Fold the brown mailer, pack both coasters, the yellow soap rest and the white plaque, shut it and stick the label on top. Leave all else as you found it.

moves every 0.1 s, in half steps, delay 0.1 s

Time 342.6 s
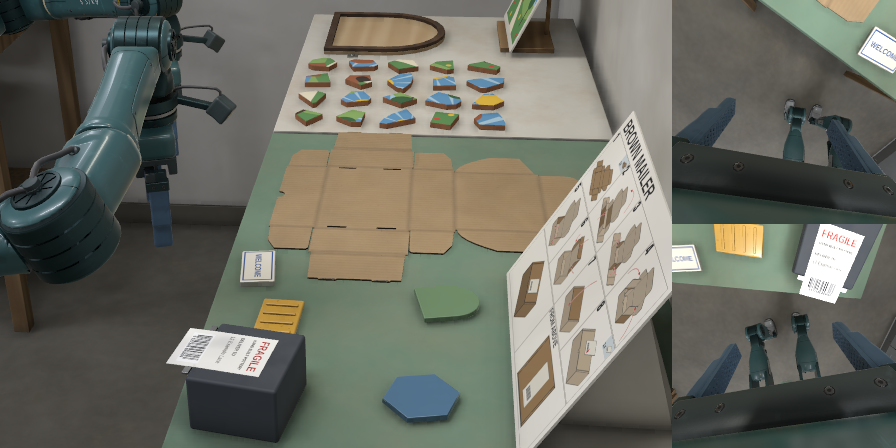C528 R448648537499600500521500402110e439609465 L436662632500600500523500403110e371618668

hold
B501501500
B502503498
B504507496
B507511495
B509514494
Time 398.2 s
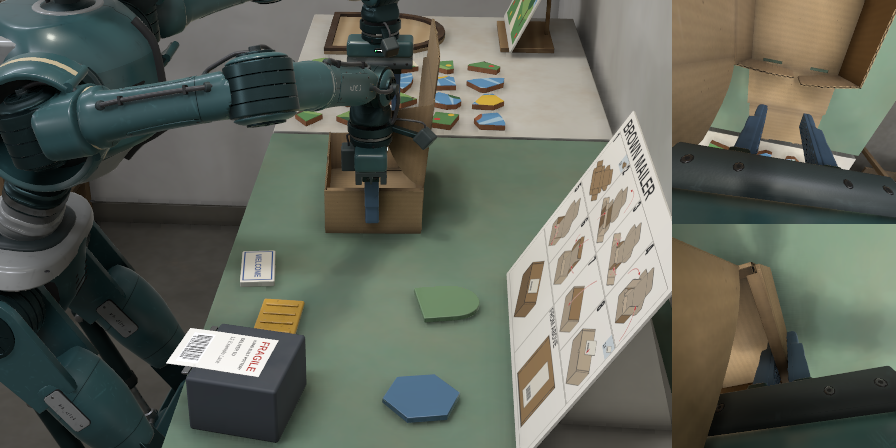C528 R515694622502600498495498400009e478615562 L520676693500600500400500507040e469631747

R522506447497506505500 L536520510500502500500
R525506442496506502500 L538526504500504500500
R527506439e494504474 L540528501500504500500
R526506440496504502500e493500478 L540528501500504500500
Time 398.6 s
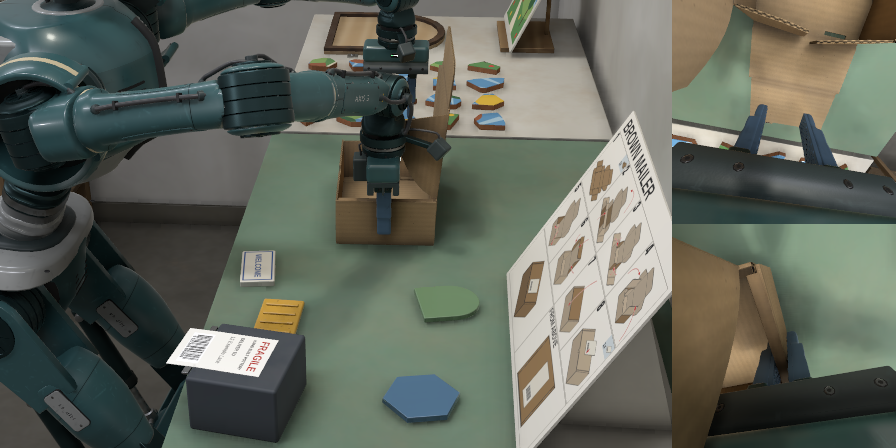C528 R520694610501600498493498400009e476616554 L529680696500600500400500509040e472633743

R523504445 L539530503500506500500
R519504450497504505500 L537530506501506498500
R517504458496504502500 L532528510501504498500
R511506469496504502500 L521524515
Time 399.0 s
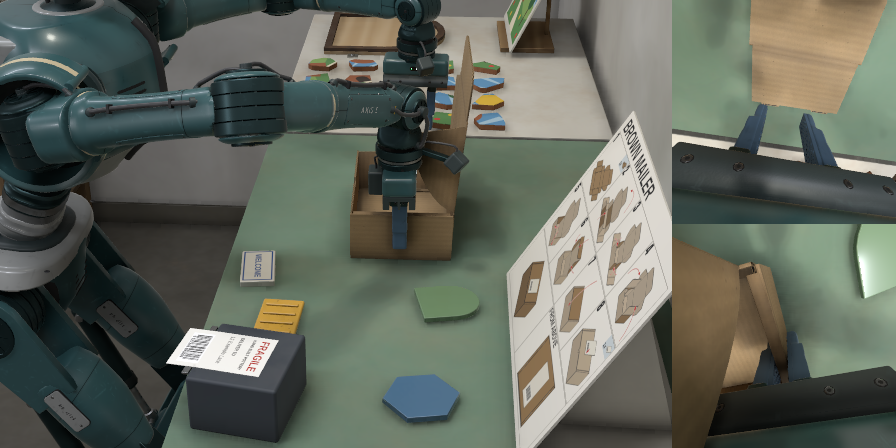C528 R525694601501600498491498400009e475617551 L536686697500600500401500513040e475635740

R507506478 L513518516500502500500
L508512513
L506508509
L501504506
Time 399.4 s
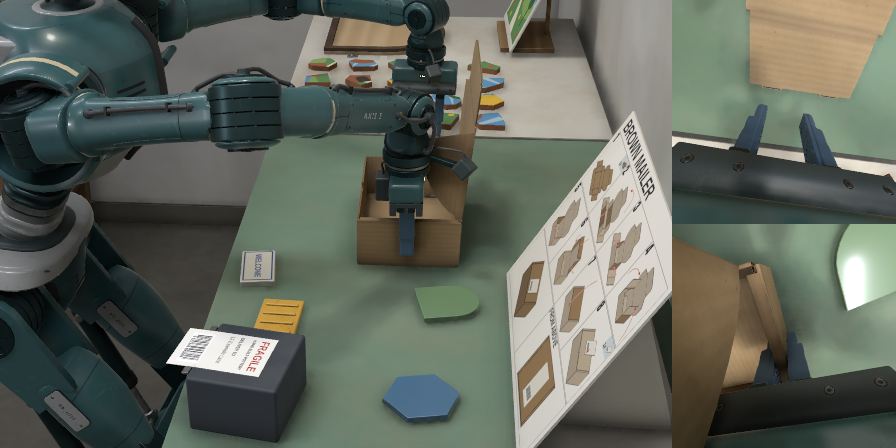C528 R527694597501600498490498400009e474617549 L540690700500600500401500514040e476636739

L501502503
hold
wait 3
L498500499
hold
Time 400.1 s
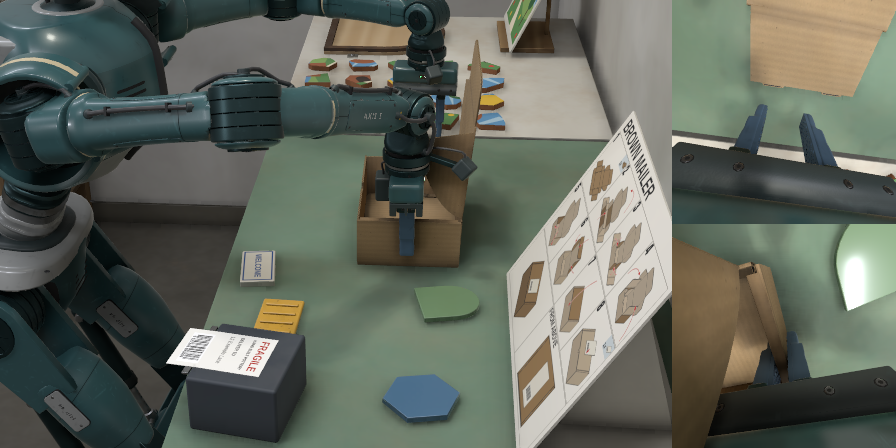C528 R527694597501600498490498400009e474617549 L540690700500600500401500514040e476636739

hold
hold
R499510494 L499514504
R499516494 L497530508500498500500
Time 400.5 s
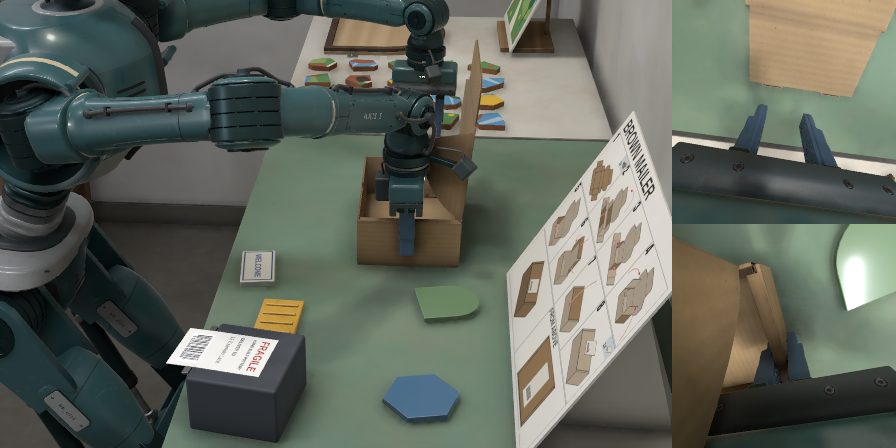C528 R527694597501600498490498400009e474617549 L540691701500600500401500514040e476637739

L496540509500496500500
L498540506500496500500e494510505
L499532504e499502502
L500522500e500504500
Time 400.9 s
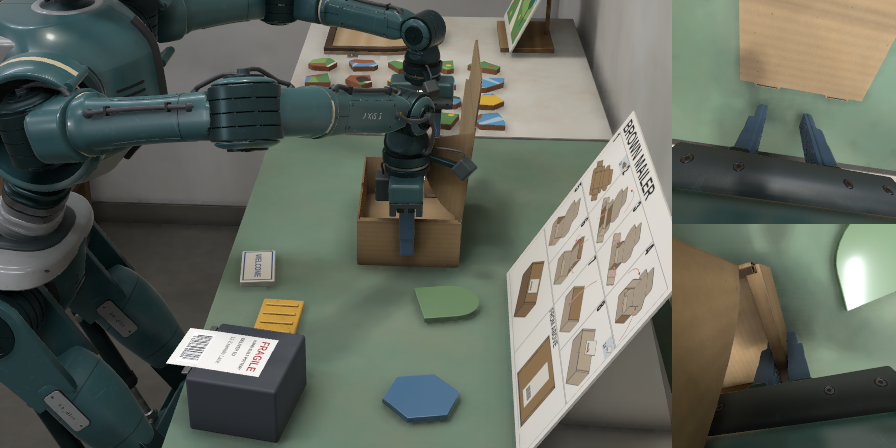C528 R527694597501600498490498400009e475617549 L539699702500600500401500512040e475639740

L501512498
hold
hold
L501504484
L500500471
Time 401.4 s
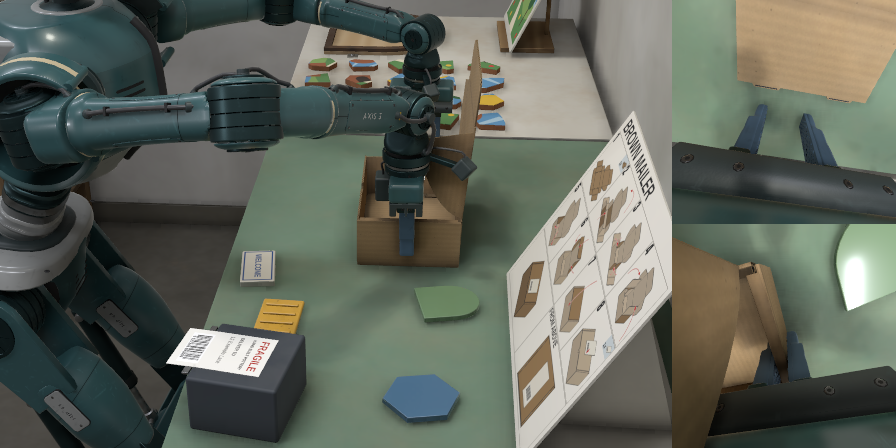C528 R527694597501600498490498400009e475617549 L539699702500600500401500512040e475639740

L499500466
L500500476499498497500
L502496487496498485500
L502492489492496473500
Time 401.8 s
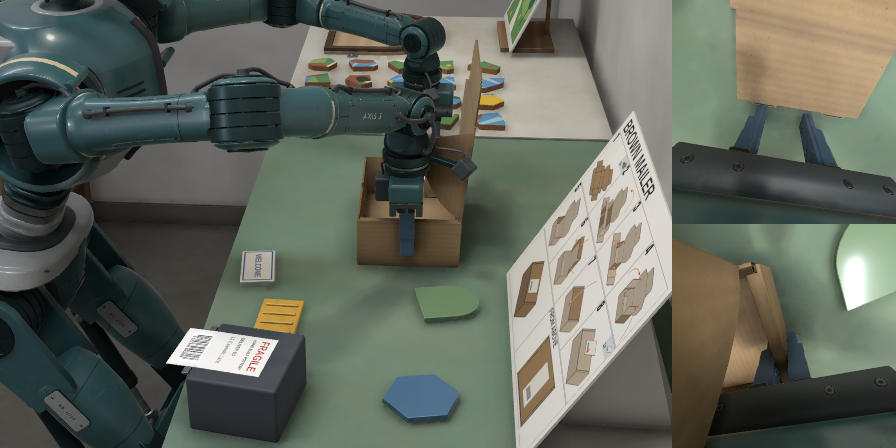C528 R527694597501600498490498400009e474617549 L538699697501600501401501511040e476639738

R499516494 L500492490489482480500
L497496491483470493500
L498494492457476499500
L500488490430486500500
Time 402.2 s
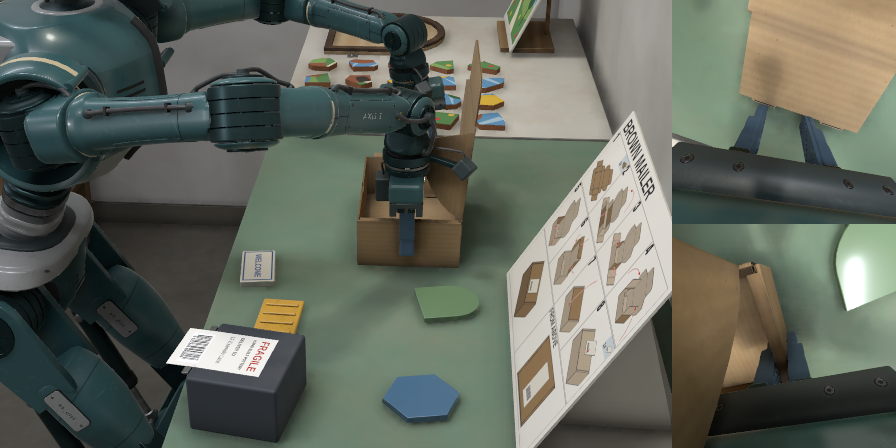C528 R527694597501600498490498400009e474617548 L538698696515599492401514494040e468641747

L500480490421488499500
L501478488426486502500e453516533
L500482483437492508500
L500488478451500515500
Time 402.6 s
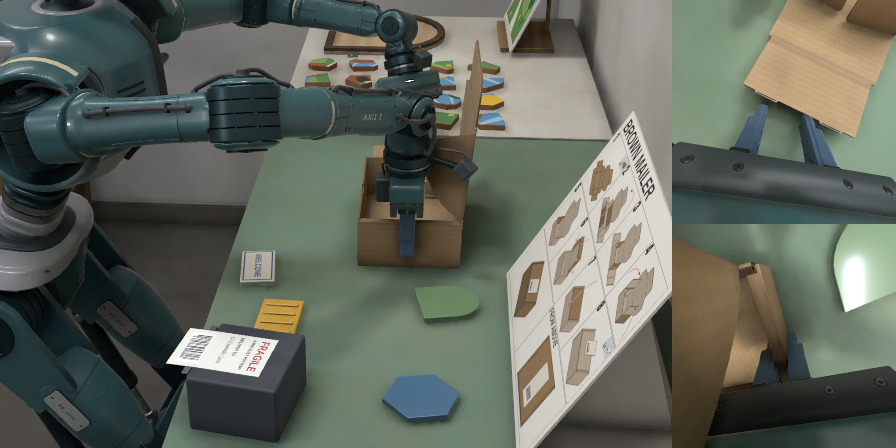C528 R527694596501600498490498400009e474618548 L538694695517583447402507480040e460644753

L501482474466494532500
L501472474481482550500
L500464471491472562500
L498462467496466570500
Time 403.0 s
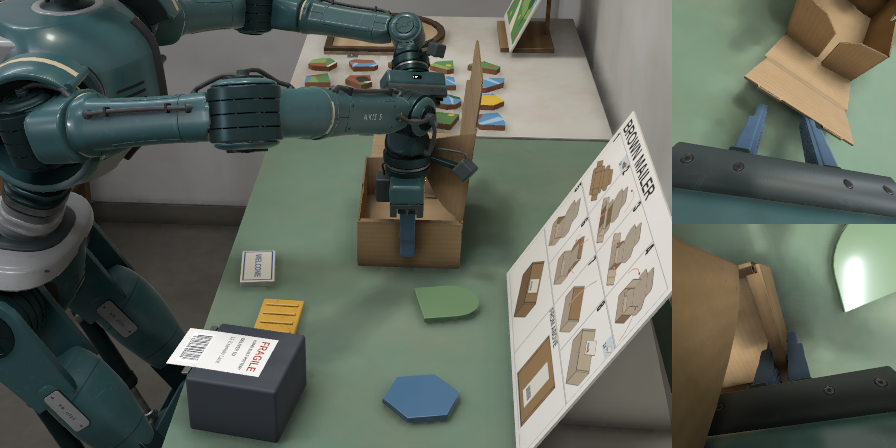C528 R527694596501600498490498401009e474618548 L537690691505568427406479474040e463647751

L496464463499456569500
L494466459502448564506e511476495
L491468453504446561500e506476499
L492474456505450557500e507480497
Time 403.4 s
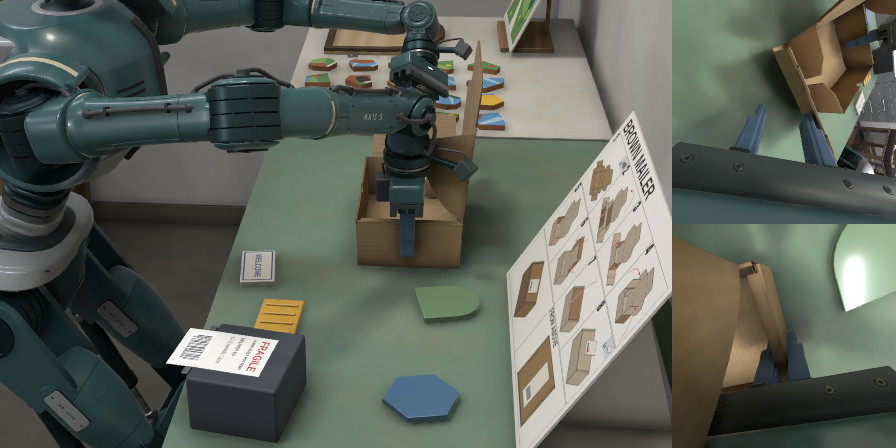C528 R527694597501600498490498401009e474617549 L536681682495567426445436446046e468642747

L496486471502470536500e504486498
Le500494500
L503502499499498502500
hold
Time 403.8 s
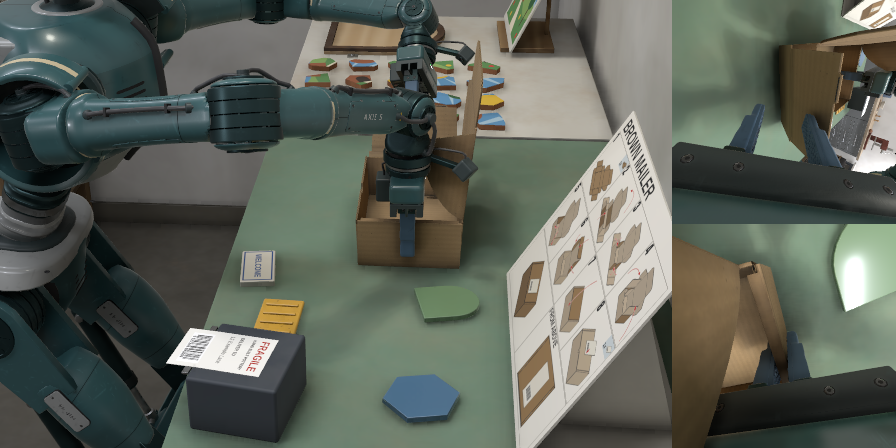C528 R527694597501600498490498401009e474618549 L534678677495567426471428437046e469640746

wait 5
L503502499
hold
hold
L497498479503486517512
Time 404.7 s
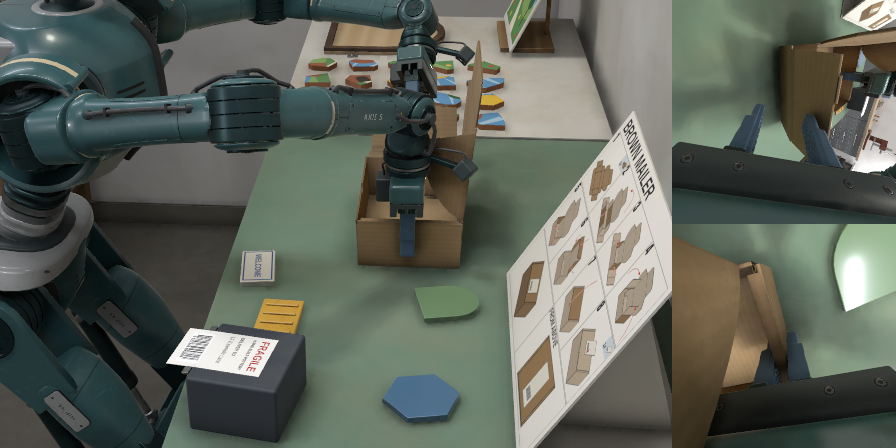C528 R527694597501600498490498401009e474618549 L535678677495566425471428438046e469641747

L492494458503474531524
L492498448501476527500
L493504449497486515500
L495510448494494508500
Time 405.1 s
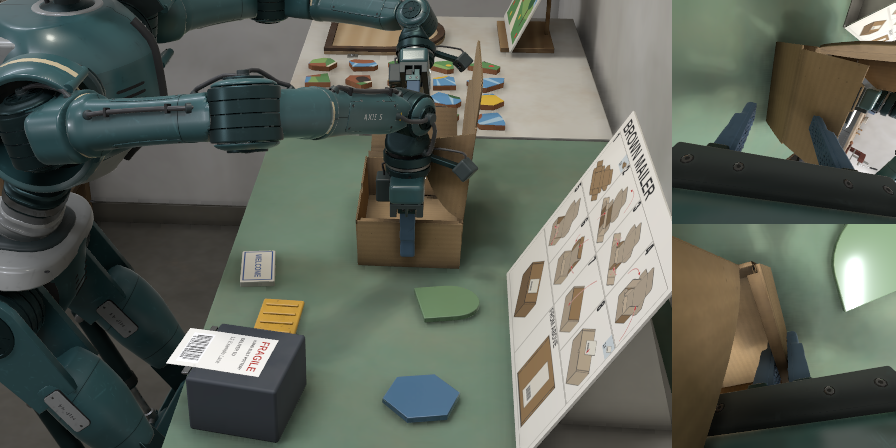C528 R527694597501600498490498401009e474618549 L533677669495566425493425434070e470640745

L497514447492498504496
L499510448493500500500
L498504453496500499490
L499504463507500500500
